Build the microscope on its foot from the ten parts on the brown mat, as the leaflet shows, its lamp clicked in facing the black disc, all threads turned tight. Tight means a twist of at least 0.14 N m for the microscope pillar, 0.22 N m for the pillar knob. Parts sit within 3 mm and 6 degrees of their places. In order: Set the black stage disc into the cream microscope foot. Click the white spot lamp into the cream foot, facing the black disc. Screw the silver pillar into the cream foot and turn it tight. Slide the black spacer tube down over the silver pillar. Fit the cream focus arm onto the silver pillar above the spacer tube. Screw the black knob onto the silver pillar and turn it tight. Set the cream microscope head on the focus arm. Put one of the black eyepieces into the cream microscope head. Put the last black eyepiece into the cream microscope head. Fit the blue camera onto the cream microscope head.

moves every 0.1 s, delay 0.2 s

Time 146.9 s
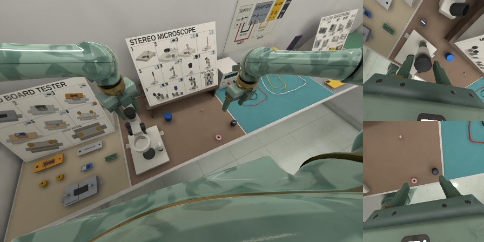C559 R561612336500600500591500541077e622540299 L454601315500600500565500576051e398524274

hold
hold
L500500500500505500460
L500500499500512500460
L500500500500530500460
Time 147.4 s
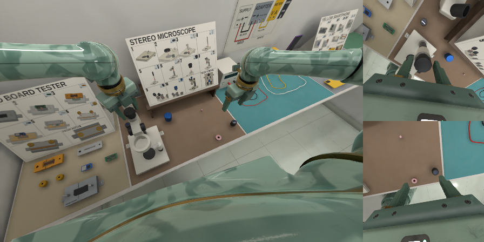C559 R561611335500600500591500541077e622540299 L454601315500600500565500576048e399524274

L500500500499547501500
L500500500499554501500
L500500500499556501500
L500500499500556502500
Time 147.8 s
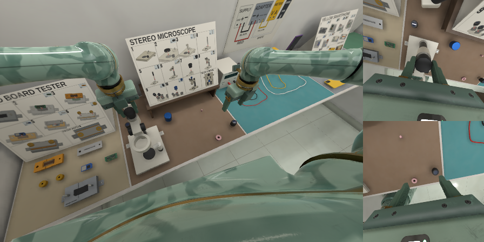C559 R561611336500600500591500541077e622540299 L454601315501600500595499532039e397527274

L499500499500556502500
L499500500500555503500
L499500500500556503500
L499500500501556503500e501517501
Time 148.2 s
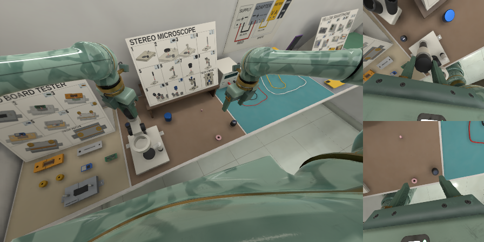C559 R561612335500600500591500541077e622540299 L455601315502600500586498449039e396534273

L499500500501556503500
L499501500501556503500
L499501500502557502500
L499501500502557502500
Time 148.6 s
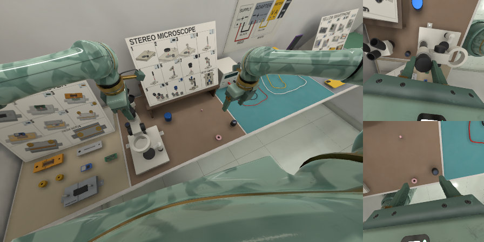C559 R561611335500600500591500541077e622540299 L455601315501600499519499402039e396541273

L499501500501556501500
L499501500501556501500
L499501500501555501500
L499501500501555501500e503519498
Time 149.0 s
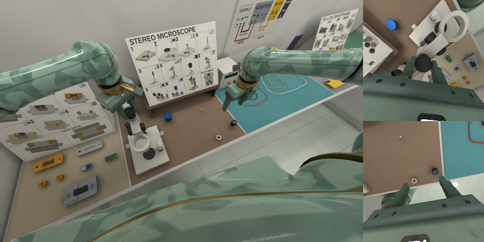C559 R561611335500600500591500541077e622540299 L454601315501600499437500422039e396547273

L499501500501556501500
L499501500501556501500
L499501500501556501500
L500501500501556501500
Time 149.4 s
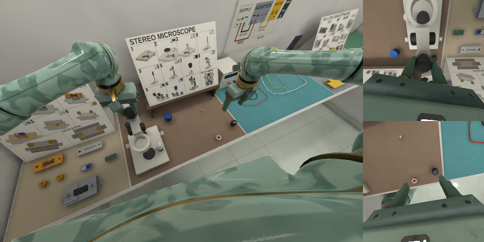C559 R561611335500600500591500541077e622540299 L454601315501600499400501496039e397554272

L500501500501556501500e507519498
L500501500501556501500
L500501500501556501500
L500502500501556501500
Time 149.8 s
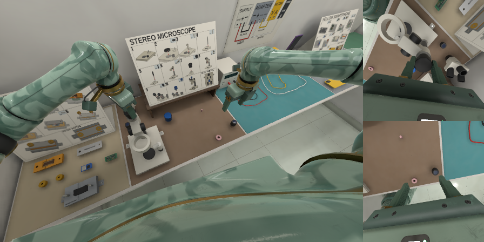C559 R561611335500600500591500541077e622540299 L454601315501600499431501573039e399561271

L500502499501552501500e509517498
L500502499501532501500
L500502499501511501500
hold
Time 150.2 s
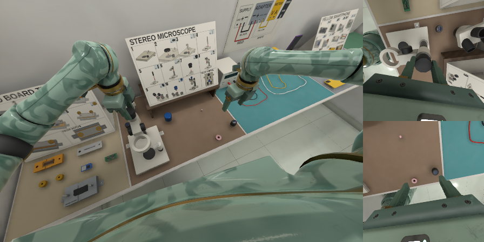C559 R561611335500600500591500541077e622540299 L454601315501600499503501600039e402568271

hold
L500500500500500500500
hold
hold
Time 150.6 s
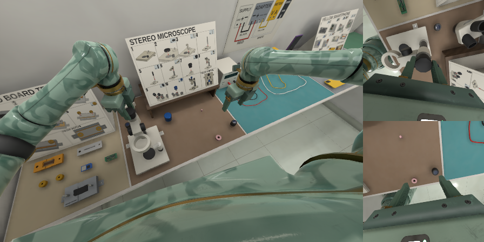C559 R561611335500600500591500541077e622540299 L454601315501600499507501600039e403569271

hold
L500500500500500500500
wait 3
L500501500501476501512
L500501500502453500500
L500500500501446500500e492487500
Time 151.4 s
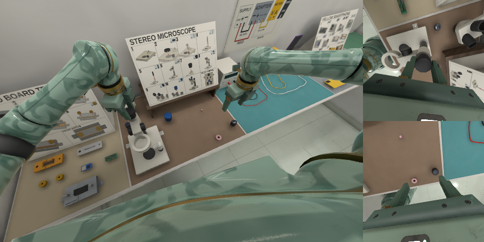C559 R561611335500600500591500541077e622540299 L454601316501600499503501600042e403568271

L500499499501445499500
L501499499501445499500
L500499500500445499500
L500499500500446499500
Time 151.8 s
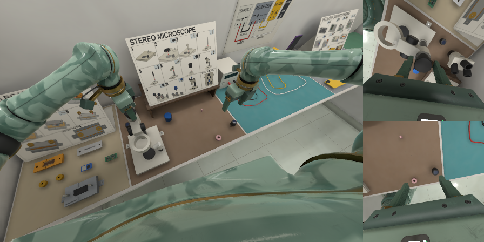C559 R561611335500600500591500541077e622540299 L454601315500600500428500570051e400563271

L500500499501446499500e496488501
L500499499501446499500
L500499500500446499500
L500499500500446499500
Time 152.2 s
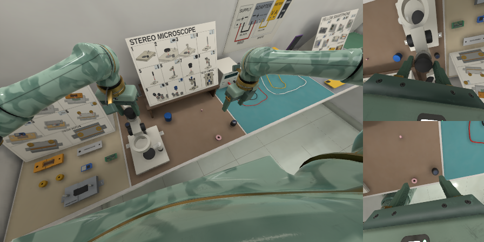C559 R561611335500600500591500541077e622540299 L454601315500600500400500493051e397556272

L500499500500446499500
L500499499500446499500
L500500499500446499500e499488501
L500500500500446500500
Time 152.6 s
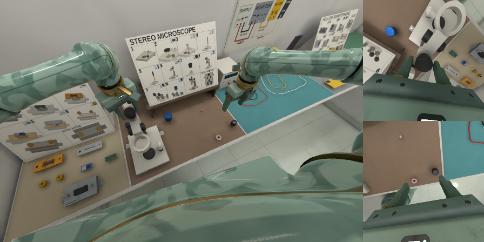C559 R561611335500600500591500541077e622540299 L454601315500600500438500421051e396548272

L500499500500446500500
L500499499501445499500
L500499499501445499500
L500499500500446499500
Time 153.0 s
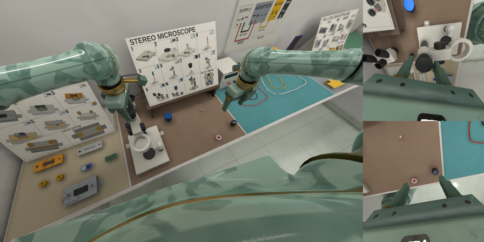C559 R561611335500600500591500541077e622540299 L454601315500600500517500401051e396542273

L500499500500446499500e501489501
L500499500500446499500
L500500499501446499500
L501500499501445499500
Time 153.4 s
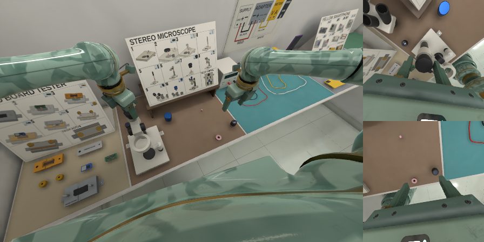C559 R561611335500600500591500541077e622540299 L454601315500600500585500447051e396536274

L500499500500450499500
L500499500500469499500
L500499499500489499500
hold
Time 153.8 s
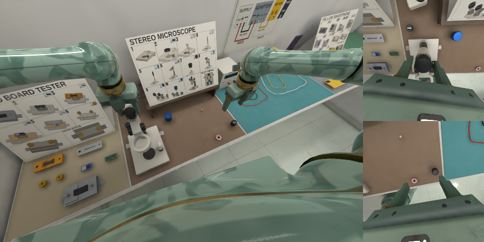C559 R561611335500600500591500541077e622540299 L454601316500600500598500520051e397529274

hold
hold
L500500500
L500500500500503501460
L500500500500507501460
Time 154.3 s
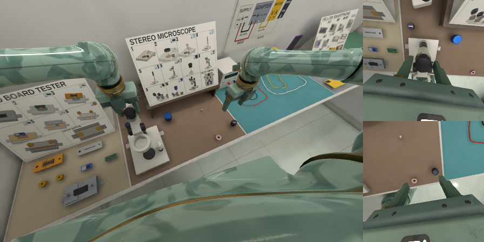C559 R561611335500600500591500541077e622540299 L454601315500600500597500524051e397529274

L500499500500520500460
L500499499500539501500
L500500499500552501500
L499500499500557501500
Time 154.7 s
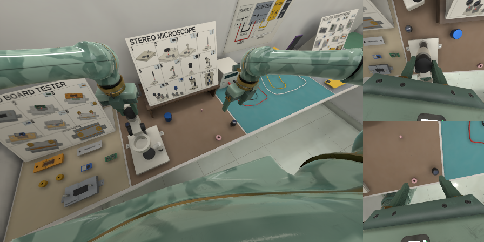C559 R561611335500600500591500541077e622540299 L454601315500600500600500501039e397530274

L499500499500557502500
L499500500500556502500
L499500500500557503500
L498500500501557503500
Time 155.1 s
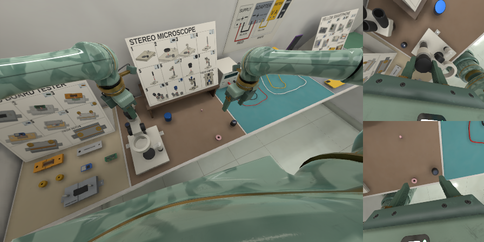C559 R561611335500600500591500541077e622540299 L455601315501600500566499425039e396537273

L498500500501557502500e501517499
L498500500501557502500
L498500501501556502500
L498500501501556502500
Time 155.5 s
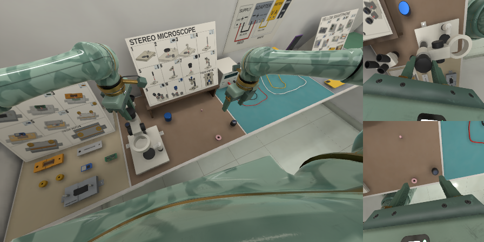C559 R561611335500600500591500541077e622540299 L455601315501600499485499401039e395544273

L498500501501556502500
L498500501501557502500
L499500501501557502500e504518499
L499501501501557502500
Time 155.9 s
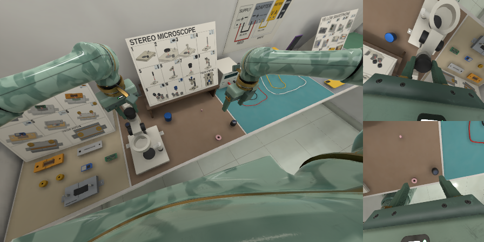C559 R561611336500600500591500541077e622540299 L455601315501600499415501447039e396550272

L499501502501556502500
L499501501501557502500
L499501501502544501500
L500501502502521501500
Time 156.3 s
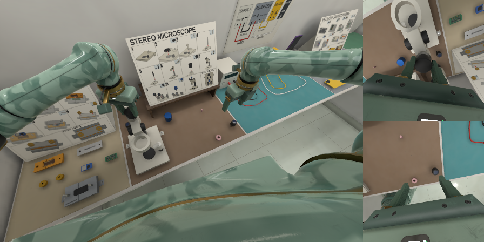C559 R561611336500600500591500541077e622540299 L454601315501600499405502530039e398557272

hold
hold
hold
L500501501502513501500
L500501501501527501500
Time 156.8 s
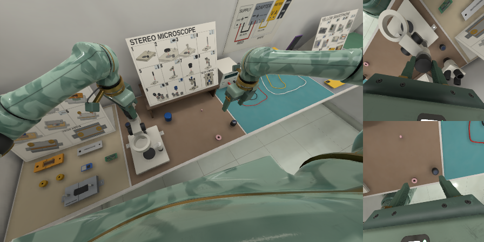C559 R561611336500600500591500541077e622540299 L454601315501600499418502557039e399560272

L500501501501532502500e506513500
L501501501502531501500
L501501501502519501500
L501501501502506501500
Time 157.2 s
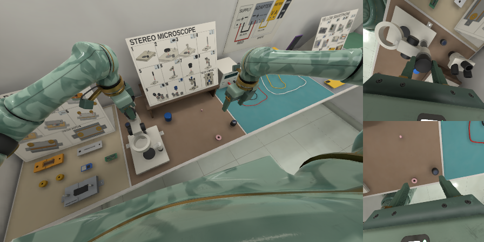C559 R561611335500600500591500541077e622540299 L454601315501600499440502580039e400563271

hold
hold
L501501501502518501500
L501501501501533501500
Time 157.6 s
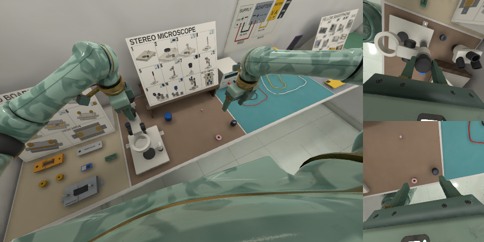C559 R561611335500600500591500541077e622540299 L454601315501600499455502589039e401564271

L501501500501524501500
L501501500502509501500
hold
hold
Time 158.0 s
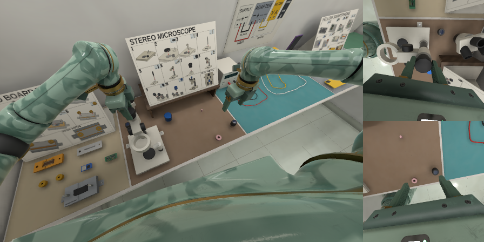C559 R561611335500600500591500541077e622540299 L454601315501600499483501599039e402566271

L501500500502501501512
hold
L501500500501500500500
hold
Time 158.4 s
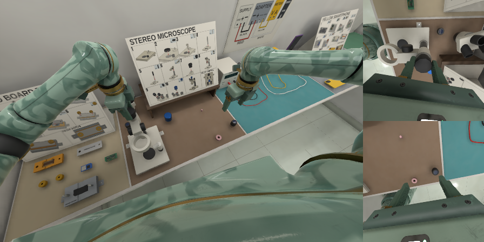C559 R561611335500600500591500541077e622540299 L454601315500600499485501599051e402566271

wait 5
L500499499
hold
hold
hold
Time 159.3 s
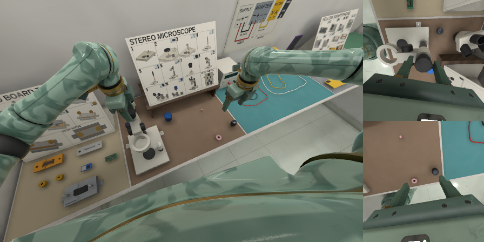C559 R561611335500600500591500541077e622540299 L454601315500600500485500599051e402567271

L500485500500498500500
L499471501500494500500
L494471508501484500500
L489479515500473500496
L485488520500467499500
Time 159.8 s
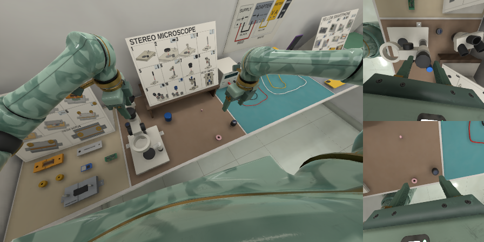C559 R561611335500600500591500541077e622540299 L454595316500600500481500598051e400560272

L484496523500465499500e501491503
L483501523501464500500e503496503
L483504523501464500500
L484506523501465500500
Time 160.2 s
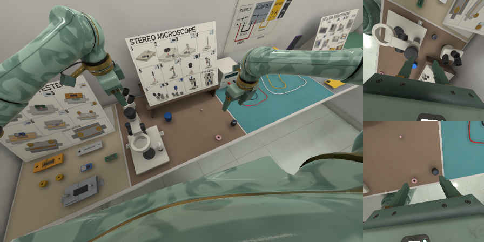C559 R561611335500600500591500541077e622540299 L448589324500600499438501579047e399552274

L484507523501465500500
L484509523501464500500
L484510522501464500500
L484511521501464500500
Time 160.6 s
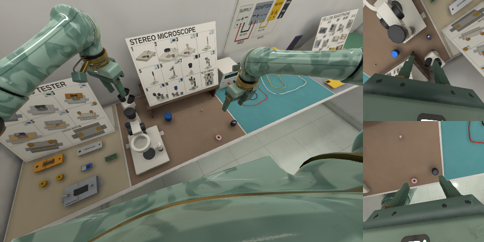C559 R561611335500600500591500541077e622540299 L441592335500600500406500535047e401551276

L485512521501465500500
L486514521501465500500
L486516519501466500500
L488520516501471500500
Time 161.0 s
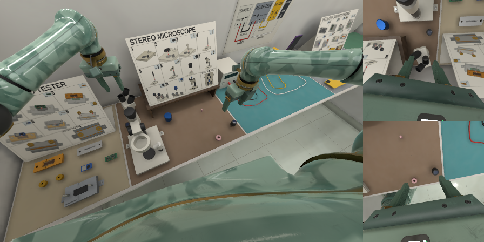C559 R561611335500600500591500541077e622540299 L434597345500600500402500480047e405550279

L491523513500477500500
L495521508500488500500
L499517503
L500510500501500500500
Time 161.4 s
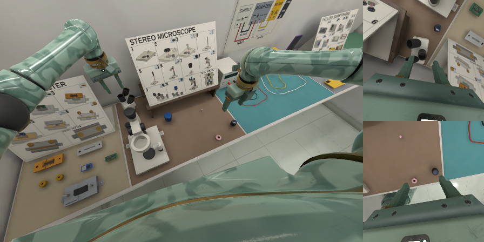C559 R561611335500600500591500541077e622540299 L429604352500600500418500442047e412551282

hold
hold
hold
L500509500500501500500
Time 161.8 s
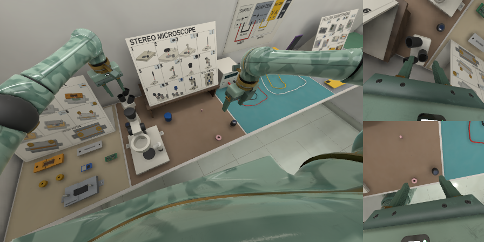C559 R561611335500600500591500541077e622540299 L428610353500600500423500437047e413554282

L499518502500502500500
L499520502
L500518501
L500516500
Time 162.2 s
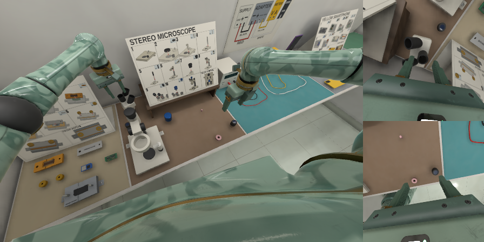C559 R561611335500600500591500541077e622540299 L428615354500600500422500438047e415555283

L500512500
L500507499
L500503499
hold
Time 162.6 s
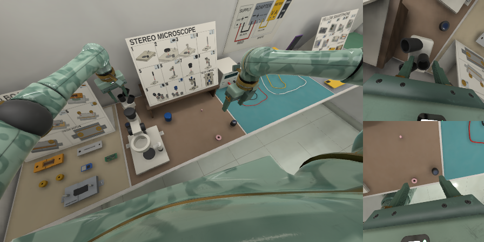C559 R561611335500600500591500541077e622540299 L428622354500600500422500438047e417558283

L500500500
L500499500500501500460
L500499500500501500460
L500499499500500501470
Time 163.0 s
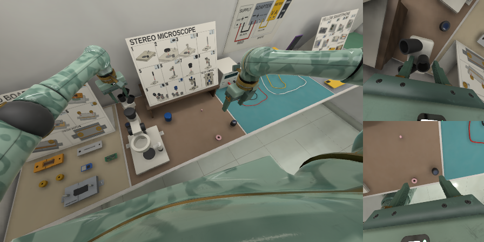C559 R561611335500600500591500541077e622540299 L428623354500600500421500438047e417559283

hold
hold
hold
L500499500500500500500
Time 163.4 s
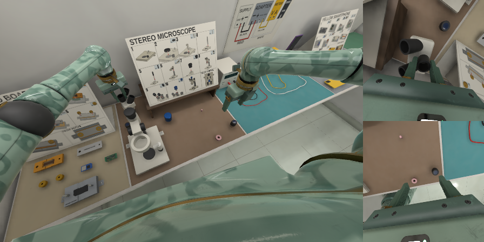C559 R561611335500600500591500541077e622540299 L428623354500600500421500439031e417559283

hold
hold
L498485494501502500500
L497470488501507500500
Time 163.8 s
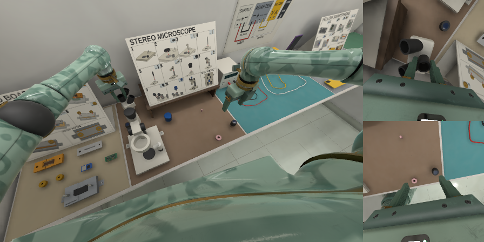C559 R561611335500600500591500541077e622540299 L428623354500600500421500439031e417559283

L495458479500516500500
L495451469500524500500
L496449463501529500500e458482476
L498451460500532500500e463480476
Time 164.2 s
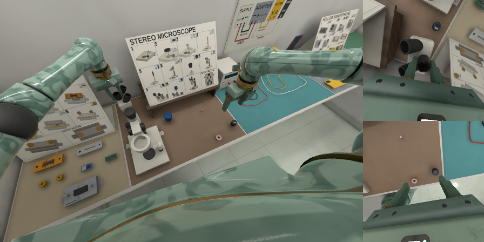C559 R561611335500600500591500541077e622540299 L427613348499600499414499449031e408557279

L502453458500533500500e469479477
L507454458500533499500e474479478
L512456456500533500500e479478481
L517459455500533500500e484478485
